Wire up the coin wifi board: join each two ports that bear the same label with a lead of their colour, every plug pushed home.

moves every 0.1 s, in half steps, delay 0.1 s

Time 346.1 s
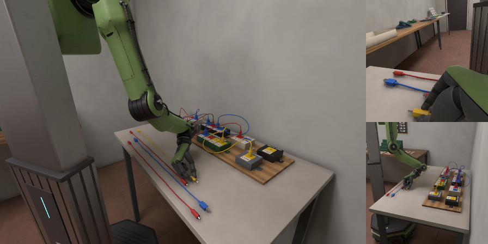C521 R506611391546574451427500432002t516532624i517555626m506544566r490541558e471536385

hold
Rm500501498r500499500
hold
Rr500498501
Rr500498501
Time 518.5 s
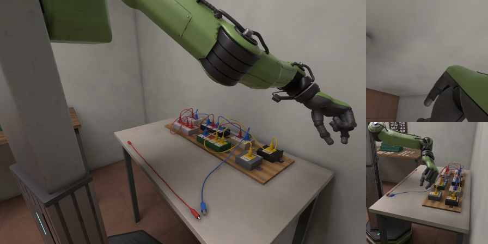C521 R607557353503581442600497501013t515527624i515567626m507543574r490540566e522501336

B510499456
R500498504 B507499467
B505499479
B503500491
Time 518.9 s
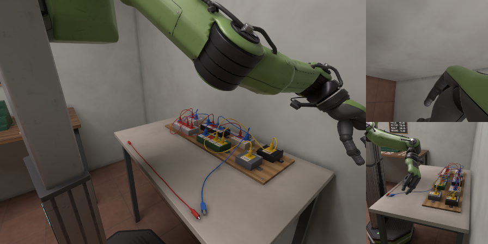C521 R605557334496581442599498490013t515527624i515567626m507543574r490540566e519501329

R499498502
hold
hold
hold
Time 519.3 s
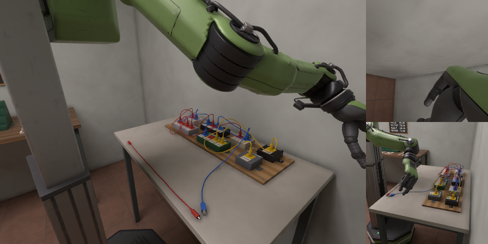C521 R605557332495581442599498488013t515527624i515567626m507543574r490540566e519501329

R481518513492488518500
R462536526481474537500
R457538537476462548500
R461528542474456552500
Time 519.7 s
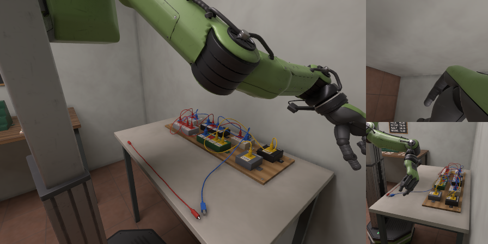C521 R600561335489574434599514500013t515527624i515567626m507543574r490540566e518505333

R463526543473452554500
R462528540474450556500
R457532536476450557500
R451538535479452556500
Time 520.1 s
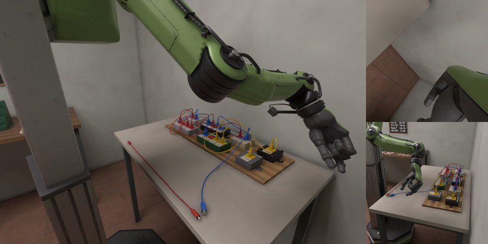C521 R592566343490555417580554526013t515527624i515567626m507543574r490540566e517510342

R443544533480452559500
R439546532482452560500
R436548530485454561500
R435546527487454562500
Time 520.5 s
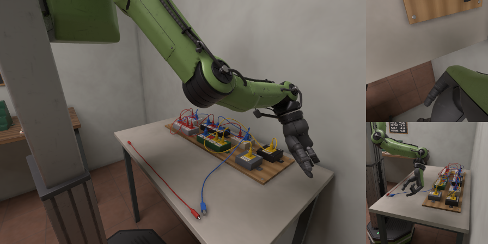C521 R582574349498542409545582537013t515527624i515567626m507543574r490540566e514515348

R436540526490454561500
R438532525492454562500
R445522524493454563500
R453514521495454564500
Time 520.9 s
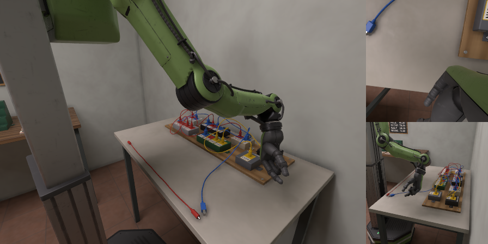C521 R569582354512536408491593535013t515527624i515567626m507543574r490540566e510519356

R463506518498454563500
R470498517500454564500
R474496514502454563500
R468500512504454563500
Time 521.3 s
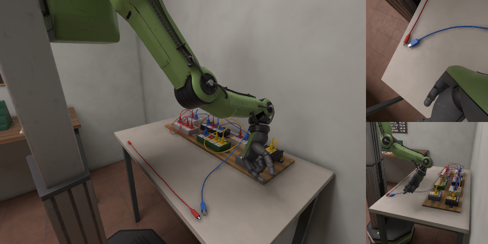C521 R560584359526544414435574518013t515527624i515567626m507543574r490540566e509520365

R449516510506456564500
R430532510509460563500
R408548509508466559500
R395556509509472552500
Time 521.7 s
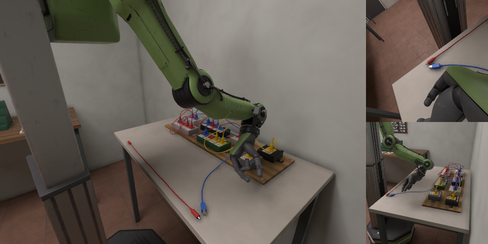C521 R550588361528559424409541499013t515527624i515567626m507543574r490540566e506522367

R391556508508478545500
R396552506508484536500
R414542505505488528500
R435530503504492520500
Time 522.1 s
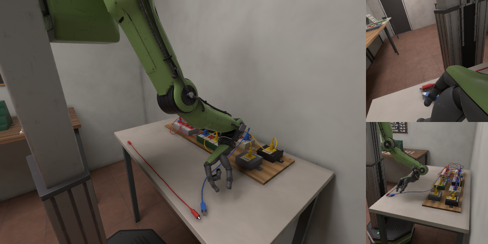C521 R525601363517572433402507483013t515527624i515567626m507543574r490540566e493528369

R463516503502496510500
hold
hold
R502500501500500500500
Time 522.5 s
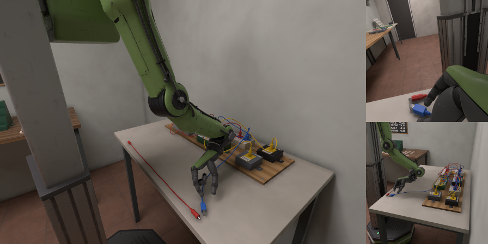C521 R518604363514574434402500480013t515527624i515567626m507543574r490540566e491528369

R498502499
R492506490
R484512477
R480516471499498502500
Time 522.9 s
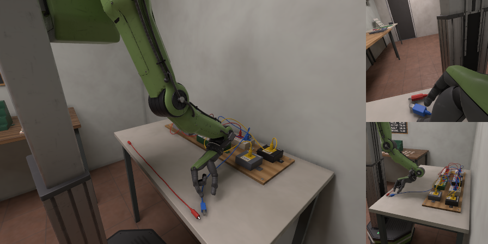C521 R518605362514574434402500480013t515527624i515567626m507543574r490540566e490529369

R481518474
R489520486500500500500
R497520497
R501518503
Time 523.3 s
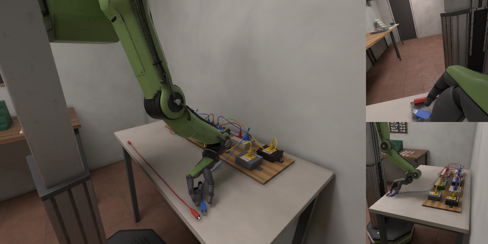C521 R514608357514574434402499479013t515527624i515567626m507543574r490540566e488529366

R499514502
R499508502500500500500
R502506501
R500504500
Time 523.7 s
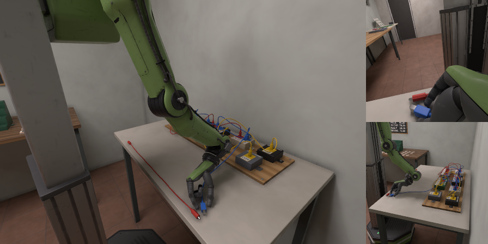C521 R514611357513574434402500480012t516528624i515567626m507543574r490540566e490528369

R500504500
Ri499499500
Rt498500501
Rt499503501i500495500
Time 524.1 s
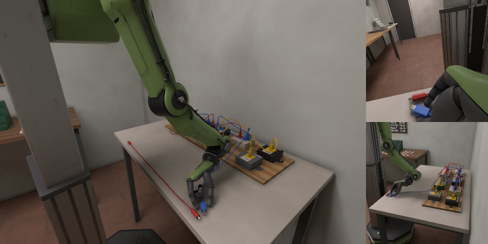C521 R514611357513574434402499480012t516528624i515567626m507543574r490540566e490529369

Rt499504500i500494500
Rt499506500i500494500
Rt498507499i500493499
Ri501493500
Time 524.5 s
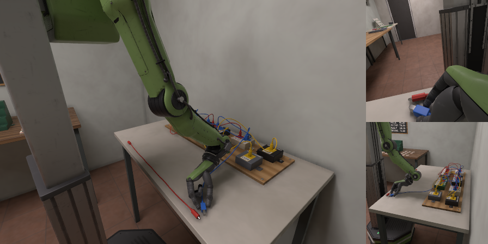C521 R514611358513574434402499480007t516531625i516563626m507543574r490540566e490529369

Rt499505499i501492499
Rt499508498i501491497m500501499
Rt501521492i503478490m500500497r500500498
Rt503533484i506467482r500500497
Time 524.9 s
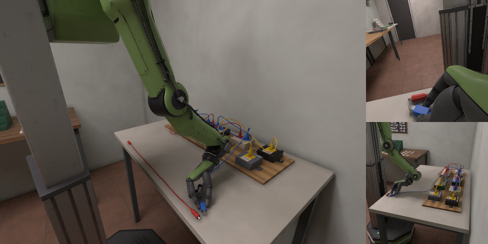C521 R514611358513574434402499480004t516533625i516560626m507544574r490540566e490529369

Rt503535482i507466481m500500497
Rm500500497r500500497
Rt503534483i507466481m500500497r500500497
Rm500500497
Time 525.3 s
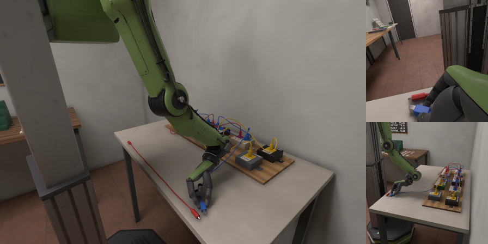C521 R514611358513574434402499480001t517535624i516560625m507544570r490540562e490529370

Rm500500497r500500497
hold
Rm500500497r500501497
hold
Rm500500497
Rm500501498r499501499
hold
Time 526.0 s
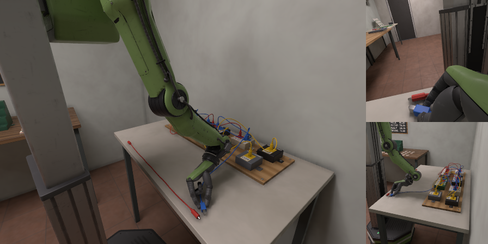C521 R514611358513574434402499480002t516535624i516559625m507545564r489542557e490528370

hold
Ri505471486m500501499r500496501
hold
Rr501497502
R501502498500500500500t503533484
hold
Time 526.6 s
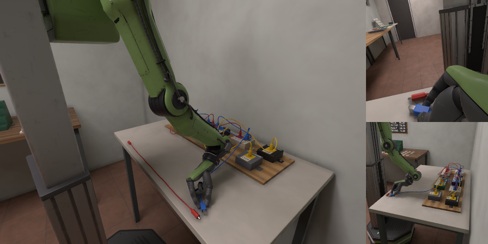C521 R514611358513574434402499480002t517536624i516560626m507545563r490538558e491528370

hold
hold
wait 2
R499494497
R508482497499498497500
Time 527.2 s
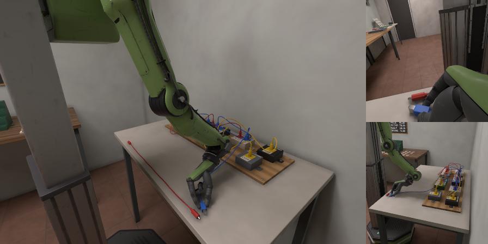C521 R514611358513574434402499480002t516536624i516560626m507546563r490538559e491528370

R548464500499500488500
R590448506500502476500
R610438508501504468500
R609434506501506463500
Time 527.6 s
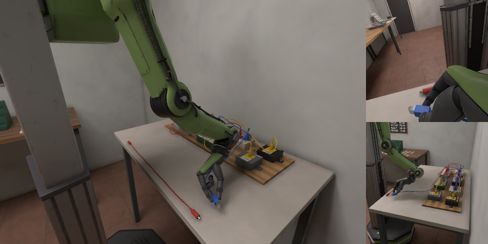C521 R530601359523572434403514481002t514537623i516561626m507546563r490538559e494527365

R598428503502508452500
R581428500505510441500
R553432495508514433500
R529434494514518430500
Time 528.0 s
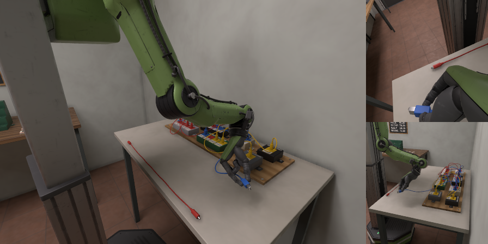C521 R549586360545560434415552490001t514537623i517561626m507546563r490538559e496526355

R529418494517518429500
R539398496517518433500
R547386497516518437500
R549382498516516441500
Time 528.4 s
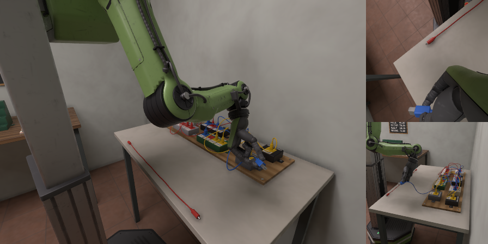C521 R555569359560544434445584506001t513537623i517561626m507546563r490538559e494524342

R546380497517514444500
R538378493517514444500
R534376487521514439500
R532376484524514436500
